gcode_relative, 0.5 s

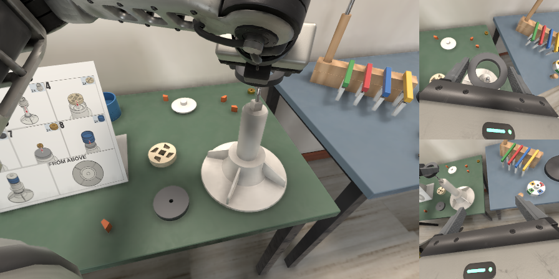R 420 -291 368, 59 49 -65, 64 -77 0, 110. L 467 88 298, 77 10 -63, 13 -99 -1, 85. Base. Head 23 45. Camera 115 32 461, 65 28 -71, 40 -92 0

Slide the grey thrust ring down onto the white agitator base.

T2 G91 G1 X-7.6 Y-6.6 Z-3.3 A-0.1 B0.3 C-1.7 S80.0
